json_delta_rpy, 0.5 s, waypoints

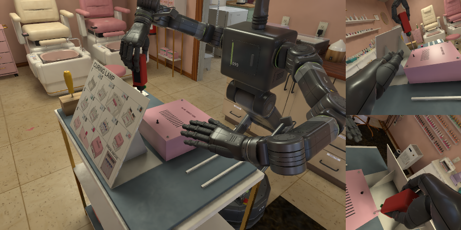R 601 -58 301, 3 -2 -100, 84 54 2, 36, tips 17 21 125, 21 71 125, 3 72 125, -12 66 121, -28 67 109. L 566 294 148, -14 -50 -85, -38 82 -42, 30, tips 55 -104 74, 27 -144 97, 4 -154 102, -18 -145 98, -40 -122 85. Base. Camera 975 626 577, -52 -67 -53, -80 60 2

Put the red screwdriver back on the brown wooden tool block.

{"right": {"position": {"x": 1.2, "y": -89.4, "z": 7.2}, "rotation": {"roll": -0.3, "pitch": -0.3, "yaw": -11.2}, "grip": 0.22, "thumb": {"thumb_x": -3.5, "thumb_y": 41.1, "thumb_z": -16.3}, "index": {"index_x": -0.7, "index_y": -22.5, "index_z": -7.4}, "middle": {"middle_x": 1.1, "middle_y": -13.8, "middle_z": -5.0}, "ring": {"ring_x": 1.1, "ring_y": -7.0, "ring_z": -1.8}, "little": {"little_x": 0.1, "little_y": 0.4, "little_z": 0.0}}, "left": {"position": {"x": -0.4, "y": -0.5, "z": 0.2}, "rotation": {"roll": 0.1, "pitch": 0.0, "yaw": 0.0}, "thumb": {"thumb_x": 0.1, "thumb_y": 0.0, "thumb_z": 0.0}, "index": {"index_x": 0.2, "index_y": 0.7, "index_z": 0.4}, "middle": {"middle_x": 0.0, "middle_y": -0.1, "middle_z": -0.1}, "ring": {"ring_x": -0.1, "ring_y": -0.2, "ring_z": -0.5}, "little": {"little_x": 0.3, "little_y": 0.0, "little_z": -0.1}}, "base": {"forward": 0.0, "left": 0.1, "turn_left": 0.0}}
